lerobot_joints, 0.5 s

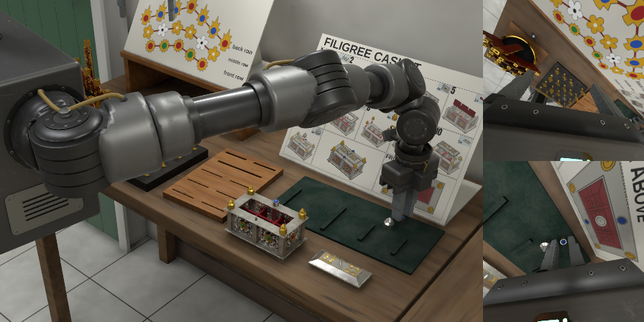R joints 96 16 -138 38 -62 40 -144, 688 -369 29, 0 0 -100, 99 -11 0, 20. L joints 143 27 -143 96 -62 43 -173, 536 318 287, 0 0 -100, 64 -77 0, 110. Torso joints 622. Base. Camera -223 -975 788, 54 66 -52, 78 -63 1
{"right_j1.pos": 96.0, "right_j2.pos": 16.2, "right_j3.pos": -138.4, "right_j4.pos": 37.8, "right_j5.pos": -61.6, "right_j6.pos": 39.5, "right_j7.pos": -144.3, "right_grip.pos": 18, "left_j1.pos": 143.0, "left_j2.pos": 26.6, "left_j3.pos": -143.1, "left_j4.pos": 95.7, "left_j5.pos": -62.3, "left_j6.pos": 43.2, "left_j7.pos": -172.5, "left_grip.pos": 100, "t1.pos": 621.7, "forward.pos": 0.0, "left.pos": 0.0, "turn_left.pos": 0.0}

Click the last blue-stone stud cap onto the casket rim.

{"right_j1.pos": 94.8, "right_j2.pos": 15.8, "right_j3.pos": -138.7, "right_j4.pos": 36.9, "right_j5.pos": -60.6, "right_j6.pos": 39.6, "right_j7.pos": -144.1, "right_grip.pos": 18, "left_j1.pos": 143.0, "left_j2.pos": 26.6, "left_j3.pos": -143.1, "left_j4.pos": 95.6, "left_j5.pos": -62.3, "left_j6.pos": 43.2, "left_j7.pos": -172.5, "left_grip.pos": 100, "t1.pos": 621.8, "forward.pos": 0.0, "left.pos": 0.0, "turn_left.pos": 0.0}
